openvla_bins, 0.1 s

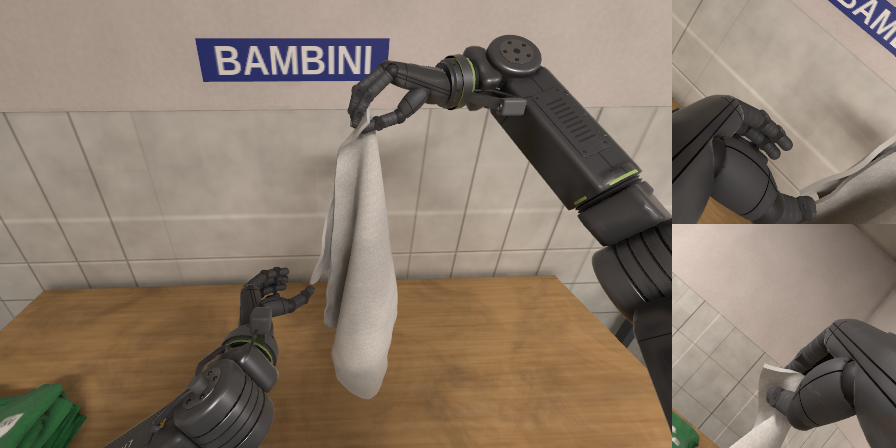R 35 -124 407, -69 69 21, -68 -54 -49, 0, tips 15 39 102, 13 50 105, 3 47 104, -11 43 102, -23 45 92. L -62 88 483, 65 -25 72, 75 33 -57, 42, tips 12 -12 104, 18 -67 105, 3 -68 105, -10 -68 102, -23 -70 91. Base. Head -10 30. Camera 1510, 0 -86 -50

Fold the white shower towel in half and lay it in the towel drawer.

128 128 128 128 128 128 0 128 128 128 128 128 128 128 128 128 128 128 128 128 128 128 131 127 132 128 128 128 132 128 129 128 128 128 128 128 129 128 128 128 128 128 128 128 128 128 128 128 128
